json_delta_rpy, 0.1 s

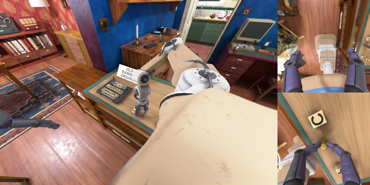R 227 -376 41, 0 1 -100, -45 -89 -1, 11, tips 0 -14 146, 0 13 147. L 346 30 339, 0 0 -100, 0 -100 0, 126, tips 0 75 146, 0 -74 147. Base. Head -58 45. Camera 61 -72 610, 37 -60 -71, -85 -53 0

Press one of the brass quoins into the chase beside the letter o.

{"right": {"position": {"x": 0.2, "y": -0.2, "z": 1.6}, "grip": 0.00}}
